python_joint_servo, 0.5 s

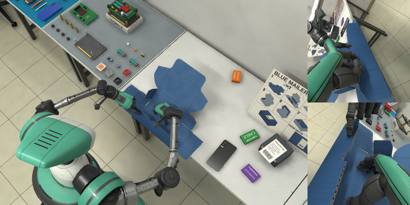R joints 68 24 -64 71 86 -64 -46, 563 -13 17, 0 1 -100, 15 99 1, 74, tips 15 2 125, 21 90 126, 4 91 125, -12 93 122, -28 94 108. L joints 28 43 -24 116 67 -67 -57, 492 136 64, 42 -1 -91, -8 100 -5, 0, tips 33 -78 95, 25 -109 122, 5 -40 64, -10 -37 59, -22 -38 54. Torso joints 229. Base. Camera 21 -651 1699, 30 38 -87, 69 -72 -7
right.servo_j([1.181, 0.413, -1.120, 1.238, 1.504, -1.123, -0.811])
right.gripper.move(0.074)
right.move_thumb(0.015, 0.002, 0.125)
right.move_index(0.021, 0.090, 0.126)
right.move_middle(0.004, 0.091, 0.125)
right.move_ring(-0.012, 0.093, 0.122)
right.move_little(-0.028, 0.094, 0.108)
left.servo_j([0.486, 0.755, -0.414, 2.023, 1.161, -1.170, -0.988])
left.gripper.move(0.000)
left.move_thumb(0.033, -0.078, 0.095)
left.move_index(0.025, -0.109, 0.122)
left.move_middle(0.005, -0.040, 0.064)
left.move_ring(-0.010, -0.037, 0.059)
left.move_little(-0.022, -0.038, 0.054)
torso.move(0.229)
base.move(0.000, 0.000, 0.000)

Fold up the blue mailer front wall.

right.servo_j([1.174, 0.406, -1.129, 1.222, 1.500, -1.121, -0.821])
right.gripper.move(0.071)
right.move_thumb(0.015, 0.004, 0.124)
left.servo_j([0.209, 0.953, -0.190, 2.110, 1.320, -1.074, -1.041])
left.move_thumb(0.034, -0.078, 0.094)
left.move_index(0.026, -0.108, 0.122)
